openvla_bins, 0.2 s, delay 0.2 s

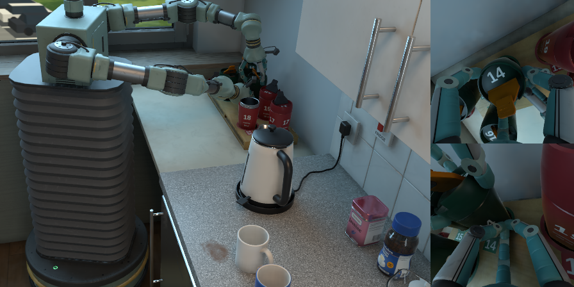R 160 -190 2122, 57 10 81, 5 99 -15, 0, tips 0 0 144, 7 9 148, -6 9 148. L 179 -278 2121, 15 81 57, 34 50 -80, 77, tips 0 46 146, 37 -26 146, -43 -22 146. Base. Camera 1827, 6 -86 -51

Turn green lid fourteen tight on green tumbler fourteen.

128 128 128 128 128 128 0 128 128 128 128 128 128 128 128 128 128 128 128 128 128 128 112 128 128 128 129 129 128 128 128 128 128 128 128
